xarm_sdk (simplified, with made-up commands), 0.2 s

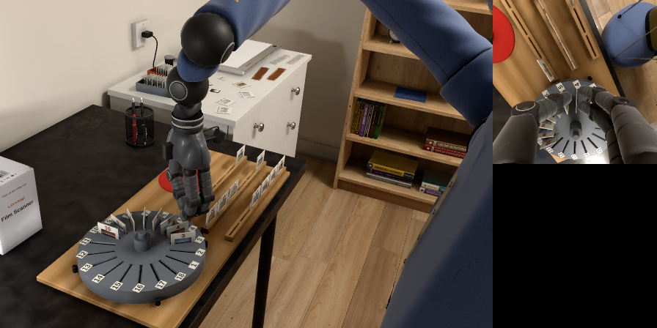R 607 83 102, -1 0 -100, -93 37 1, 11, tips 0 -17 176, 15 16 178, -15 16 178. Camera 64 755 700, 45 -74 -50, -83 -55 7
arm.set_servo_cartesian([607.3, 82.8, 102.3, 179.5, -0.2, -111.8])
arm.set_gripper_position(59)
arm.move_thumb(0.0, -17.2, 176.1)
arm.move_index(15.2, 15.9, 177.7)
arm.move_middle(-15.2, 15.8, 178.1)

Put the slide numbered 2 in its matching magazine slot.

arm.set_servo_cartesian([632.0, 47.2, 101.1, 180.1, -0.3, -94.8])
arm.set_gripper_position(57)
arm.move_thumb(0.0, -16.7, 176.1)
arm.move_index(15.2, 15.3, 177.7)
arm.move_middle(-15.2, 15.5, 178.0)
